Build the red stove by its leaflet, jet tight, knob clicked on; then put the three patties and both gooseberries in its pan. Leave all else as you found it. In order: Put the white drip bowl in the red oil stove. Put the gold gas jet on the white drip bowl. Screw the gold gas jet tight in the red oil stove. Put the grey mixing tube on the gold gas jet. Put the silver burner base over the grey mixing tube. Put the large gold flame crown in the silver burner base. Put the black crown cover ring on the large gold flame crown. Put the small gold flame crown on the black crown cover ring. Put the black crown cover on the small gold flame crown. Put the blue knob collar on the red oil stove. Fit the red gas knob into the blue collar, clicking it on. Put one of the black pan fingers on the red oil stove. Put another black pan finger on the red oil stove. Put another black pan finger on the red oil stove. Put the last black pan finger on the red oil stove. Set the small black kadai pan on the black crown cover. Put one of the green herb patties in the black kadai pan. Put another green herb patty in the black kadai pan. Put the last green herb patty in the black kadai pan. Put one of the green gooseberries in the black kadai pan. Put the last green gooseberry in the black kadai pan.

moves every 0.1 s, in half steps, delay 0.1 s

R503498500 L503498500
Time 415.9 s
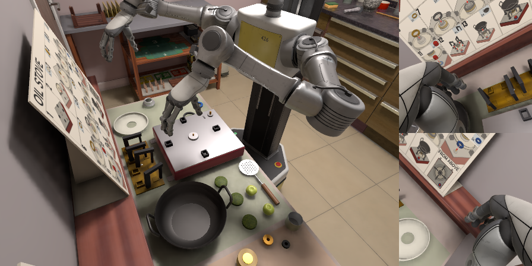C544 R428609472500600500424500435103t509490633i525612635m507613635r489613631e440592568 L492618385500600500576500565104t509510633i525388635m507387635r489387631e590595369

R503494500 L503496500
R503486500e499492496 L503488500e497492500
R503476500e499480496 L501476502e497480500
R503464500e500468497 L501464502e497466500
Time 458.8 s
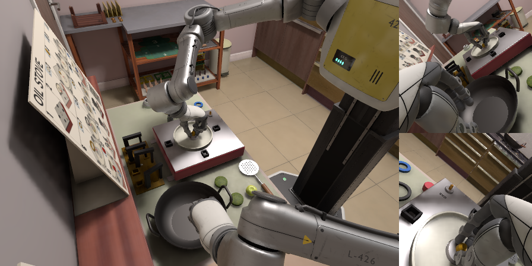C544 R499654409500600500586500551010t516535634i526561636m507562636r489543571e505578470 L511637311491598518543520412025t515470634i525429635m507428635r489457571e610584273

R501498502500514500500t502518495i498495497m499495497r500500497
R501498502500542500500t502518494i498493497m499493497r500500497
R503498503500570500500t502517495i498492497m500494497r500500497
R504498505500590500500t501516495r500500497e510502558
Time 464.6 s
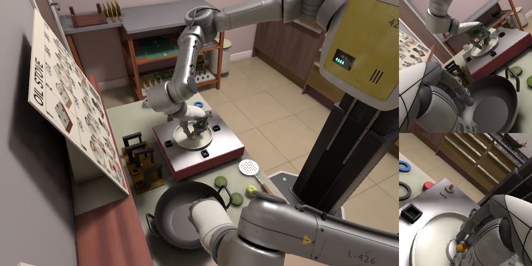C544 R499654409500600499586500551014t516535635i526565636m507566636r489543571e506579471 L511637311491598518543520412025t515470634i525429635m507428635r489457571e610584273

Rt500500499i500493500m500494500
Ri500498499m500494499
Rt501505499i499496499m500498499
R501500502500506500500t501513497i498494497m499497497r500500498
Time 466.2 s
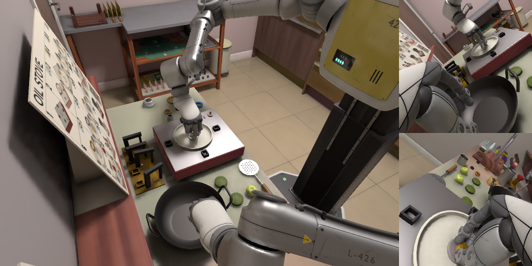C544 R499655409500600502539502408006t517539634i527560636m506561635r489545561e517577507 L511637311491598518543520412025t515470634i525429635m507428635r489457571e610584273

R503498500497598503500t501515495
R504498499497600503500t501515495e566610522
R503498497497604503500t501515495
R502498499498606504500t501516495
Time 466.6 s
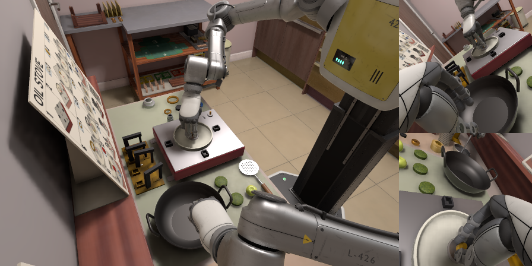C544 R499655409501600501469502405006t517538634i527560636m506561635r489547560e529591517 L511637311491598518543520412025t515470634i525429635m507428635r489457571e610584273

R502498499501606504500t501516495
R502498499501604504500t501516495
R500498500501594502500t501516495e521582417
R501498502501580502500t501516494e502552422
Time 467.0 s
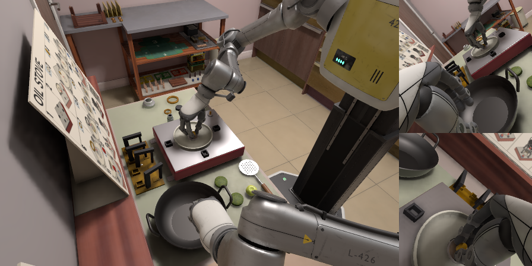C544 R499655409501600500412501453006t516538635i527559636m506561635r489547560e540616507 L511637311491598518543520412025t515470634i525429635m507428635r489457571e610584273

R501496502503550503500t501516494
Rt501516494
Rt500514496i497492497m500495498
R501498502t501516495m500494497
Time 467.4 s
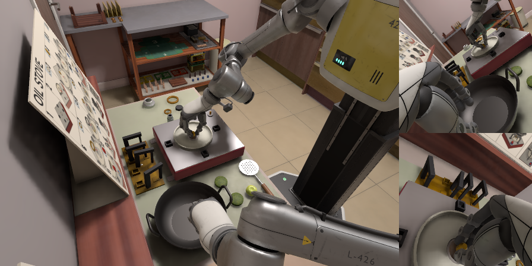C544 R499655409500600500401500490006t516538634i527559636m506561635r489547560e541623497 L511637311491598519543520412025t515470634i525429635m507428635r489457571e610584273

Rt501513496i498493498m500495498
Rt500505498i500497499m500498499
Rt500500499i501500500m499500500
Rt500499500m500501500
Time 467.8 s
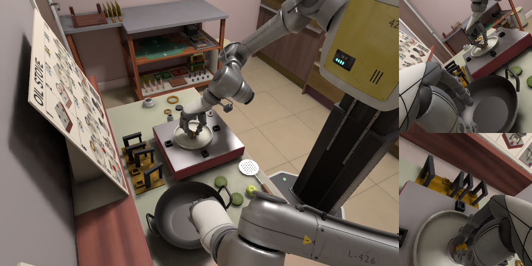C544 R499655409500600500401500489008t516536634i527560636m506561635r489547560e541623497 L511637311491598518543520412025t515470634i525429635m507428635r489457571e610584273

R501498502500498500500i500501500
R501498502500474500500t500499500i499501500m500501500
R501500502500442500500t500498500i499503500m500503500
R501500502500418500500t499495499i500508499m500507499r500499503e477424578
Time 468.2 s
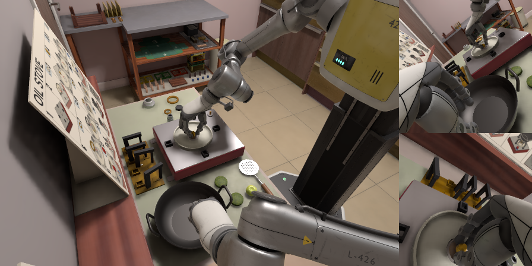C544 R499655409500600501405500470012t516534634i526562636m506563635r489547560e540619503 L511637311491598519543520412025t515470634i525429635m507428635r489457571e610584273

R503498503499404498500i500508500m500506500r500498506
R501498502499396498500t500498500i500506500r500497507
R501498502499396498500r500498507
R501496502496396498500t500501500
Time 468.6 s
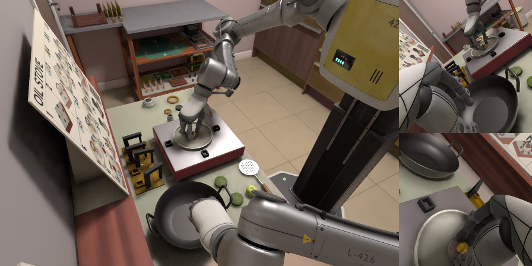C544 R499655409499600502441501419022t515531634i526569636m506569635r489544567e535603514 L511637311491598518543520412025t515470634i525429635m507428635r489457571e610584273

R501496502497396497500t500501500r500500503
R498496501497400497500
R498496501499404498500
R500496500499404498500
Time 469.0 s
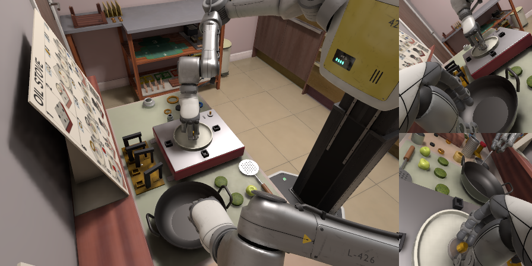C544 R499655409499600501511501401021t515532634i526569636m506568635r489544571e522579514 L511637311491598518543520412025t515470634i525429635m507428635r489457571e610584273

R504496499500400497500
R506496498500396497500i499498499
R504496499500394497500
R503496497500394497500
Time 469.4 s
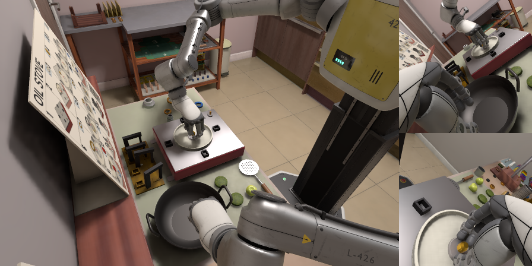C544 R499655409498600500574501433021t515532634i526569635m506569635r489544571e513575501 L511637311491598518543520412025t515470634i525429635m507428635r489457571e610584273

R503496497502396499500
R504496499502396499500
R503496500503396500500e479500405
R503498500503404500500
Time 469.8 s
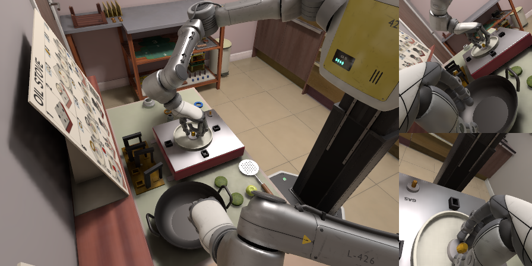C544 R499655409500600498600500502020t515532634i525568635m506569635r489544571e508578483 L511637311491598518543520412025t515470634i525429635m507428635r489457571e610584273

R502498499503416500500
R503498500503444500500
R503498500501474502500
hold
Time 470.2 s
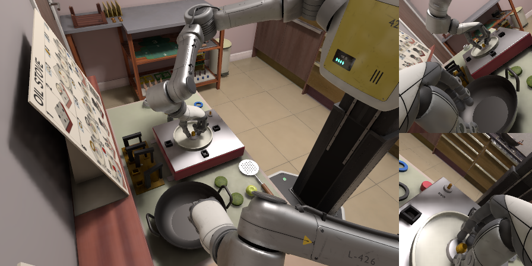C544 R499655409500600499586500550020t515532634i525568635m506569635r489544571e505578471 L511637311491598518543520412025t515470634i525429635m507428635r489457571e610584273

hold
Ri500501500m500499500
Rt501503500i500497500m500496500
Rt501504500m500495500
Rt501504500i500496500m500495500
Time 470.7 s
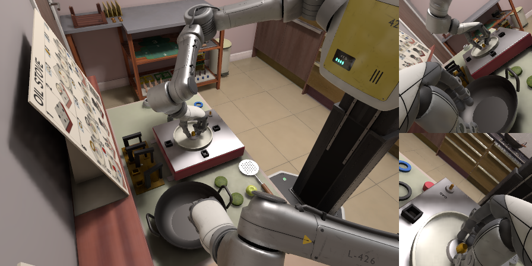C544 R499655409500600500586500551019t516532634i525568635m506568635r489544571e505578470 L511637311491598518543520412025t515470634i525429635m507428635r489457571e610584273

Rt501504500i500496500m500495500
Rt501504500i500496500m500495500
Rt500499500i500496500m500495500
R501498502500506500500i500496500m500500499
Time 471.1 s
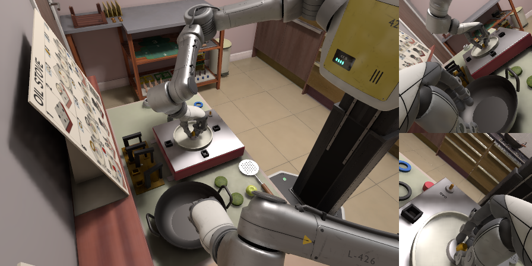C544 R499655409500600500586500551010t516536634i525563635m506562636r489544571e505578470 L511637311491598518543520412025t515470634i525429635m507428635r489457571e610584273

R501498502500530500500t500505499i500499500m500498499
R501500502500560500500t501511497i499497498m500495497r500500498
R501500502500584500500t502517495i499494497m500492496r500500497e507500549
R501498502500596500500t501516495m500492496r500500497
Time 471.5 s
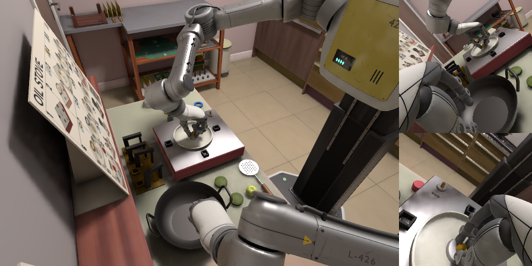C544 R499655409500600500595500531008t516537634i526562635m506561635r489544570e506578474 L511637311491598519543520412025t515470634i525429635m507428635r489457571e610584273

R503498503497602500500t501515495r500500497
R503498503497604500500t501514495r500500497e522498584
R503498503497604500500t501514495i498493498r500500497
R503498503498604501500t501514495r500501497
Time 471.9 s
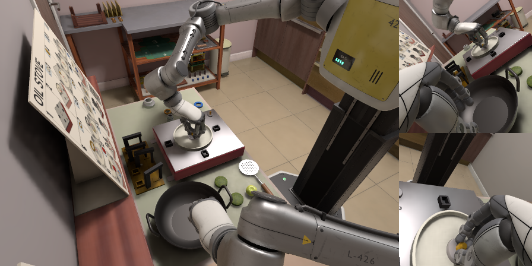C544 R499655409499600500592501461006t517538634i526562635m507560635r489544566e510578490 L511637311491598519543520412025t515470634i525429635m507428635r489457571e610584273

R503498503498604501500t501514495r500501497
R503498503498604501500t501514496r500501497
R504498502497600500500t501514496
R506498500497596500500t501513496i498492497r500501498e555562558
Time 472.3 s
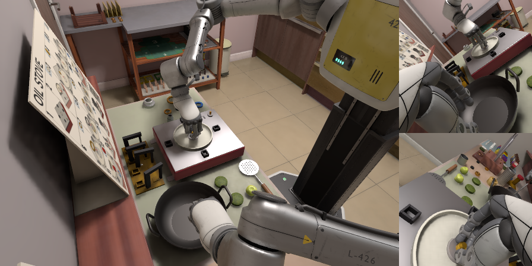C544 R498655409499600502539502408006t517539634i526562635m507560635r489545562e517575507 L511637311491598519543520412025t515470634i525429635m507428635r489457571e610584273

R506498500497596503500t501513495e570608548
R506498500497602503500t501514495r500501499
R504498499497604503500t501514495
R504498499500604503500t501514495
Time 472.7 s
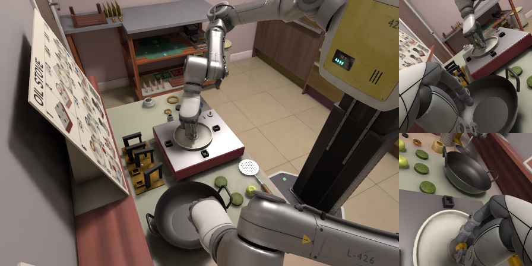C544 R499655409501600501470501405006t517538634i526562635m507560635r489546561e529591517 L511637311491598518543520412025t515470634i525429635m507428635r489457571e610584273

R503498497500604503500t501514495
R503498497500604503500t501514495
R502496499501596502500t501514495i499493497m499494497
R502496499503582503500t501515495e510562416
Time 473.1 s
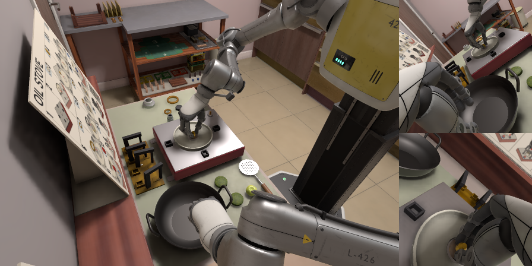C544 R499655409501600500413501451006t516538634i526562635m507560635r489546560e540615508 L511637311491598518543520412025t515470634i525429635m507428635r489457571e610584273

R502496499503552503500t501515496
R503496500501522502500t501515495i498494498m500495498
Rt501515495
Rt500515495
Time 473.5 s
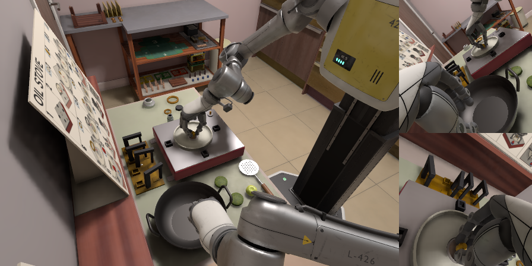C544 R499655409501600500401501489006t516538634i526561635m506559635r489546560e542624497 L511637311491598519543520412025t515470634i525429635m507428635r489457571e610584273

R502496499501500502500t500512496i499494498
Rt500505499i500497499m500498499
R500498500t500499500i501500500m500500499
Ri500501500m500501500
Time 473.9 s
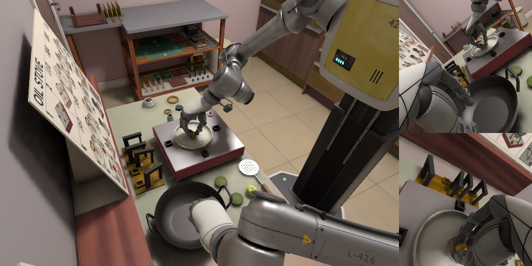C544 R499655409500600500401500490007t516537634i526562635m506560635r489546560e542624497 L511637311491598518543520412025t515470634i525429635m507428635r489457571e610584273

R503498500500498500500
R503498500500476500500t500500499i499502500m500501500e489476525
R501498502500446500500t500498500i500503500m500503500
R501498502500420500500t499495500i500505500m500507500r500499502
R501500502499404498500t499495500m500508500r500499506
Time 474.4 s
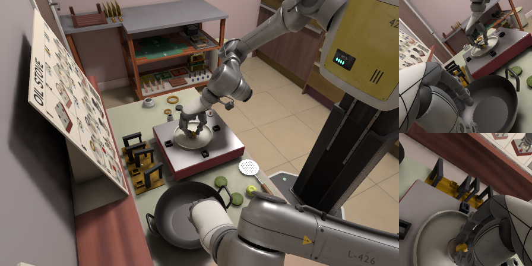C544 R499655409500600501404500471012t516535634i526564635m506562635r489546560e540619502 L511637311491598519543520412025t515470634i525429635m507428635r489457571e610584273

R503498500499398498500t500498500i500503500m500505500r500499506
R501498502497396500500r500499506e451384547
R501498502499396498500r500499505
R500496503497396497500r500499504
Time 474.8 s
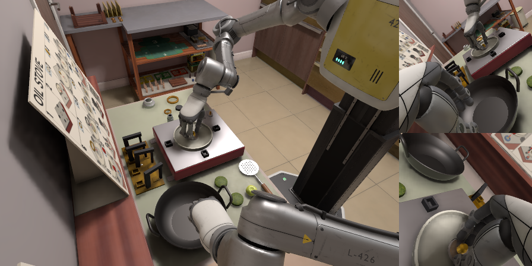C544 R499655409499600502456501410021t515531634i526569635m506569635r489544568e529592516 L511637311491598518543520412025t515470634i525429635m507428635r489457571e610584273

R500496503497400497500
R500496503499406498500m501501501e444426453
R501496502499404498500
R503496500500400497500
